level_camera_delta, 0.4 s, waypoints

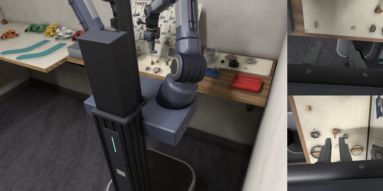R -4 555 1230, -9 99 6, 52 0 86, 15. L -163 484 1243, 0 100 0, 86 0 -51, 50. Base. Camera 1501, -5 58 81, 100 9 0

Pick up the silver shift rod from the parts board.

R498546500500499501500 L502500499500500500500 B500500500
